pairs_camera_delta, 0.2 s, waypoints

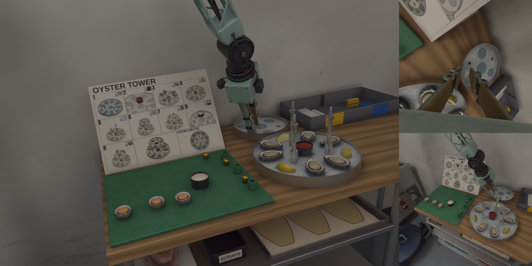R 193 -33 1182, 27 64 72, 32 -76 56, 27. Base. Camera 505, -9 -92 -38

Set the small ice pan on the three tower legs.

position x=+2 y=+21 z=+10 rotation rx=+0.2 ry=+0.0 rz=-0.1 | base forward=+0 left=+0 turn_left=+0.0
